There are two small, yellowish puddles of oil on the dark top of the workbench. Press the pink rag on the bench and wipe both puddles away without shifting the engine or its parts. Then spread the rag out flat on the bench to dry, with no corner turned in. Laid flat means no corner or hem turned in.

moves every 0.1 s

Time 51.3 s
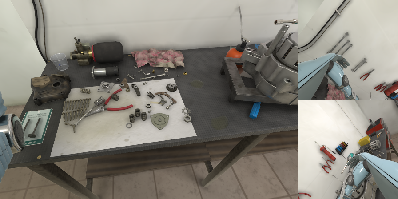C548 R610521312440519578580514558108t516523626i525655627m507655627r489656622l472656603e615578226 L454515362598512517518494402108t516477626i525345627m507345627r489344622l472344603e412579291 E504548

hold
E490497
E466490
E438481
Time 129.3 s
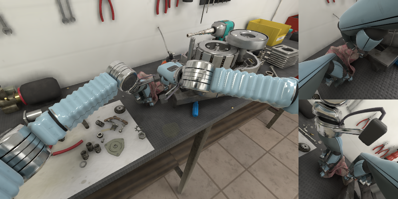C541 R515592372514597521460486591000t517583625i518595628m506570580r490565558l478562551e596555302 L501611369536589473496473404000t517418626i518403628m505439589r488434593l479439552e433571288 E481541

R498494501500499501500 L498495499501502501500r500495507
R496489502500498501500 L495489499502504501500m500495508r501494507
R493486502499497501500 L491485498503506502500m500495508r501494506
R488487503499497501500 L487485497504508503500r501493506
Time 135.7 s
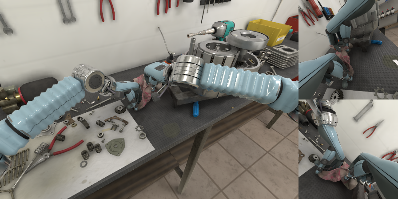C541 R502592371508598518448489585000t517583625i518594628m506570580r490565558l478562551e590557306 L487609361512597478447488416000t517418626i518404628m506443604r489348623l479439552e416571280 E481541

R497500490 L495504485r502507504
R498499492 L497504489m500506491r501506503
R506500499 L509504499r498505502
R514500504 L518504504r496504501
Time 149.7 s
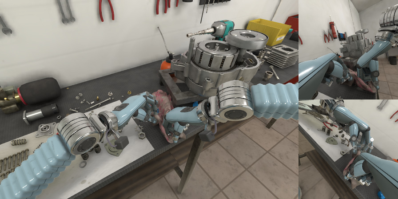C541 R519611324511596475431526568000t517584625i518594628m506570580r490565558l478562551e610540285 L502597335552585503462526411000t517418625i517403628m505442581r494344622l479439552e411597254 E481541

hold
hold
hold
hold
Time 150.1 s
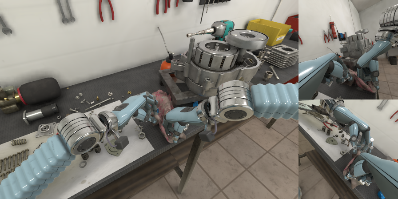C541 R519611324511596475431526568000t517584625i518594628m506570580r490565558l478562551e610540285 L502597335552585503462526411000t517418625i517403628m505442581r494344622l479439552e411597254 E481541

hold
hold
hold
hold
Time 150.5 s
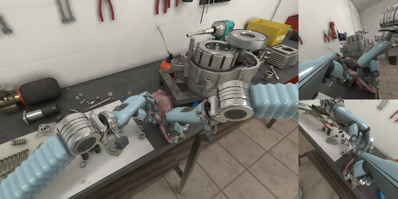C541 R519611324511596475431526568000t517584625i518594628m506570580r490565558l478562551e610540285 L502597335552585503462526411000t517418625i517403628m505442581r494344622l479439552e411597254 E481541

hold
hold
hold
hold
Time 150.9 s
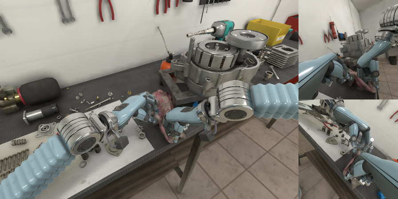C541 R519611324511596475431526568000t517584625i518594628m506570580r490565558l478562551e610540285 L502597335552585503462526411000t517418625i517403628m505442581r494344622l479439552e411597254 E481541

R501496501501500501500 L500496500
R502490503502501502500 L500492501
R505482508505502504500 L499487502501499501500
R507475512507502505500 L498483502501498501500
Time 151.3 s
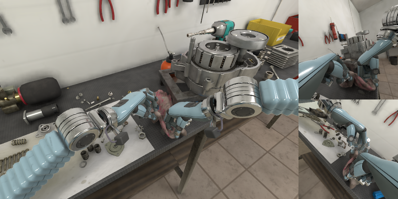C541 R521605327507598480431519570000t517583625i518594628m506570580r490565558l478562551e611535283 L502593335551586504463526411000t517418625i517403628m505442581r494344622l479439552e411596256 E481541

R509470514508502506500 L499478503501498501500
R509467516510503507500 L498476504502498501500
R508465518510504507500 L498474506502498501500
R506464520510504506500 L497473507501497501500
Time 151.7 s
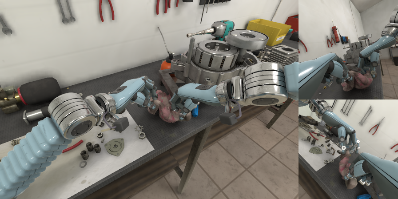C541 R524590335496600495434502575000t517583625i518594628m506570580r490565558l478562551e610515275 L501582338550586507465528410000t517418625i517403628m505442581r494344622l479439552e412592261 E481541

R504462525510505505500 L496472510501496501500
R502461528510506504500 L496471513502496502500
R501461530510507504500 L495470515502495502500
R499461531510508504500 L494470517501495501500
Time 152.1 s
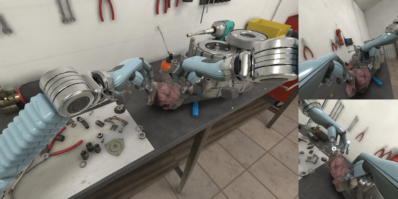C541 R525575346491599508440488579000t517583625i518595628m506570580r490565558l478562551e608507271 L500570343547587512470529409000t517418625i517403628m505442581r494344622l479439552e413585269 E481541

R495462533511508502500 L493470519502495501500
R491464534511508501500 L491471521503494501500
R489466536510509500500e502553536 L488471524503494501500
R486468537509509500500e491554545 L487472527503494501500
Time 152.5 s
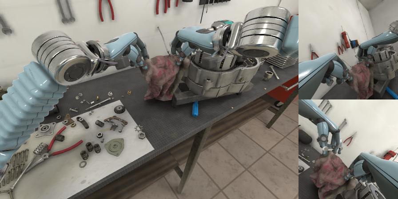C541 R521557365491596526453473584000t517583625i518595628m507570580r490565558l478562551e610522281 L495556355544588519478531408000t517418625i517403628m505442581r494344622l479439552e415575277 E481541

R482470537509507500500 L485474529504493501500
R482473538509506500500 L485475531506492502500
R482477540509505502500 L484478535507491502500
R482480542508504503500 L484481538507491502500e506484510
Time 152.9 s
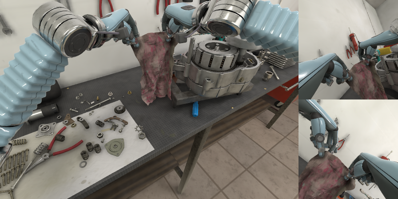C541 R513545383492592538461462584000t517583625i518595628m507570580r490565558l478562551e600538300 L488545371539587531489538408000t517418625i517403628m505442581r494344622l479439552e418567283 E481541

R482484543508503503500 L483485540508491502500
R482488543508501504500 L482487541508491503500
R482493541507500504500 L483492540508491503500
R483496540506501504500 L483496539508492502500
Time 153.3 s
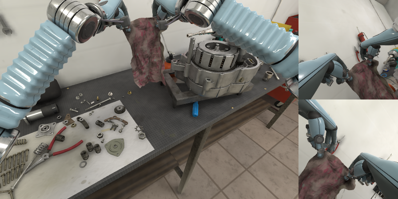C541 R506540400488588546464453581000t517583625i518595628m507570580r490565558l478562551e586545311 L481540387532584544498547412000t517418625i517403628m505442581r494344622l479439552e422561287 E481541

R483500539506500504500 L482500538507494502500
R482503537506500504500e473510514 L482502537506494502500
R484505533505500504500 L484503534506495502500
R487503528504500503500 L486503529505496502500
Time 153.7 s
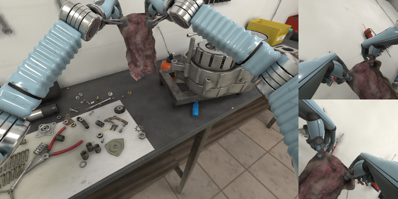C541 R498541418483584552467446577000t517583625i518595628m507570580r490565558l478562551e574548318 L472541406525581554503555416000t517418625i517403628m505442581r494344622l479439552e427558290 E481541

R490503521504500502500 L490503521504496501500
R493502513503500502500 L493501513503497501500
R497501506 L497501505
hold
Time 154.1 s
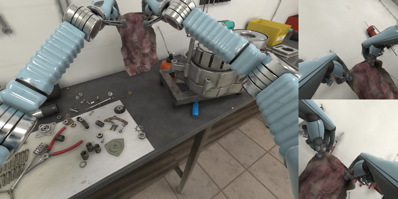C541 R496542424481582554468443576000t517583625i518594628m507570580r490565558l478562551e568550320 L469541411522579557505557418000t517418625i517403628m505442581r494344622l479439552e431556292 E481541

hold
hold
hold
L500499500
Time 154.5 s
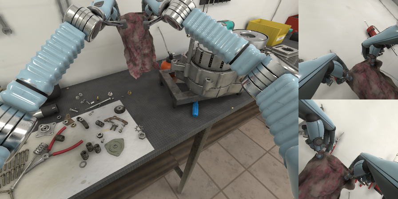C541 R496542424481582554469443576000t517583625i518594628m507570580r490565558l478562551e568550321 L469541411522579557505557418000t517418625i517403628m505442581r494344622l479439552e431557292 E481541

hold
hold
hold
hold
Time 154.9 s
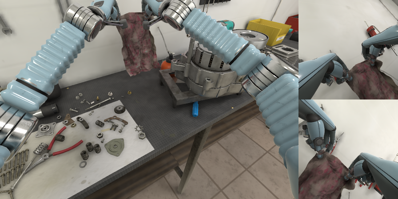C541 R496542424481582554469443576000t517583625i518594628m507570580r490565558l478562551e568550321 L469541411522579557505557418000t517418625i517403628m505442581r494344622l479439552e431556292 E481541

hold
hold
hold
hold
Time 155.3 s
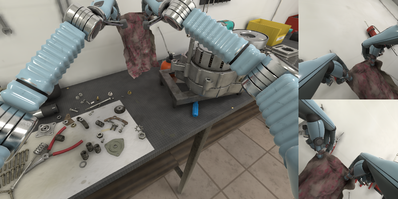C541 R496542424481582554469443576000t517583625i518594628m507570580r490565558l478562551e568550321 L469541411522579557505557418000t517418625i517403628m505442581r494344622l479439552e431556292 E481541

hold
hold
hold
hold
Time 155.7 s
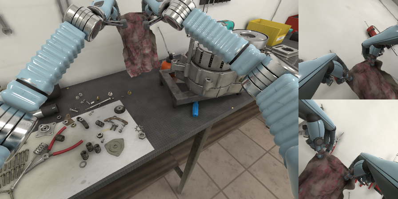C541 R496542424481582554469443576000t517583625i518594628m507570580r490565558l478562551e568550321 L469541411522579557505557418000t517418625i517403628m505442581r494344622l479439552e431556292 E481541

hold
hold
hold
hold
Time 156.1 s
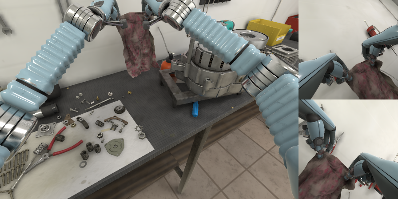C541 R496542424481582554469443576000t517583625i518594628m507570580r490565558l478562551e568550321 L469541411522579557505557418000t517418625i517403628m505442581r494344622l479439552e431556292 E481541

hold
hold
hold
hold
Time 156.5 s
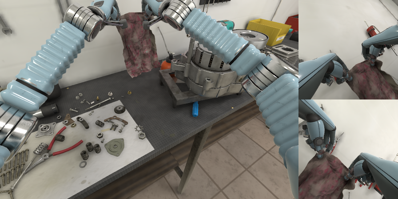C541 R496542424481582554469443576000t517583625i518594628m507570580r490565558l478562551e568550321 L469541411522579557505557418000t517418625i517403628m505442581r494344622l479439552e431556292 E481541

hold
hold
hold
hold
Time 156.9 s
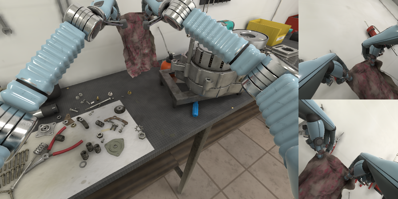C541 R496542424481582554469443576000t517583625i518594628m507570580r490565558l478562551e568550321 L469541411522579557505557418000t517418625i517403628m505442581r494344622l479439552e431556292 E481541

hold
hold
hold
hold
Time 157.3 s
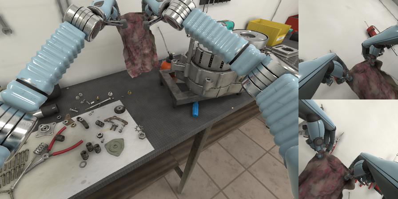C541 R496542424481582554469443576000t517583625i518594628m507570580r490565558l478562551e568550321 L469541411522579557505557418000t517418625i517403628m505442581r494344622l479439552e431556292 E481541

hold
hold
hold
hold
